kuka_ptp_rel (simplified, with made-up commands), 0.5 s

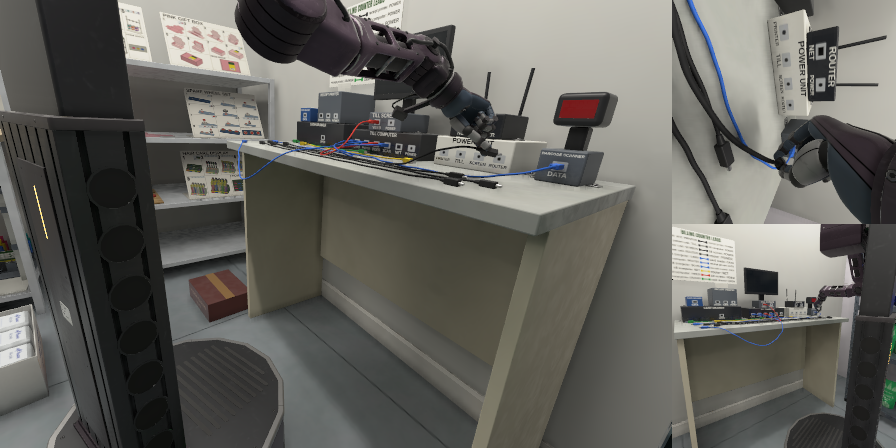R joints -17 30 21 99 -4 -51 -6, 355 -522 909, -8 -65 -76, 99 -15 2, 0, tips 4 36 102, 18 48 106, 6 37 55, -8 34 50, -18 33 45. Torso joints 812. Base. Camera -288 -626 939, 79 52 -31, 57 -82 6

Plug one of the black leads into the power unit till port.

PTP_REL {A1 -11.31, A2 10.30, A3 -0.54, A4 10.34, A5 14.59, A6 7.98, A7 -6.73}
SET_middle({middle_x 0.0, middle_y 1.0, middle_z -1.8})
SET_ring({ring_x -0.5, ring_y -0.1, ring_z -1.1})
SET_little({little_x -0.4, little_y 1.0, little_z -0.8})
